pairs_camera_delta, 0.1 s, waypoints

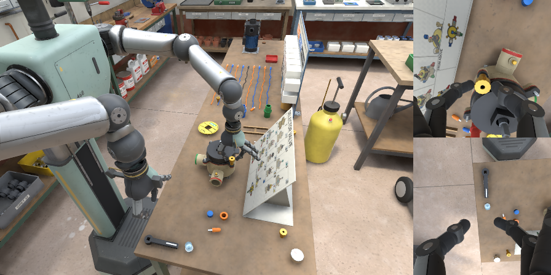R -160 191 657, 5 75 66, 22 -65 73, 36, tips 0 -28 145, 23 99 133, 0 26 147, -23 101 131. L 106 83 966, 5 76 65, -100 4 4, 25, tips 0 23 145, 23 -102 129, 0 -20 146, -23 -102 129. Base. Camera 857, -5 -76 -65

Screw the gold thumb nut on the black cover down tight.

R: position x=+0 y=+0 z=+0 rotation rx=-0.1 ry=+0.0 rz=+0.0 grip=-1 thumb thumb_x=+0 thumb_y=+0 thumb_z=+0 index index_x=+0 index_y=+4 index_z=-4 middle middle_x=+0 middle_y=+1 middle_z=+0 ring ring_x=+0 ring_y=+2 ring_z=-1 | L: position x=+0 y=+0 z=+0 rotation rx=+0.3 ry=+3.6 rz=+3.2 grip=-18 thumb thumb_x=+0 thumb_y=-13 thumb_z=-5 index index_x=+0 index_y=+2 index_z=+2 middle middle_x=+0 middle_y=+19 middle_z=-8 ring ring_x=+0 ring_y=+5 ring_z=+4 | base forward=+0 left=+0 turn_left=+0.0
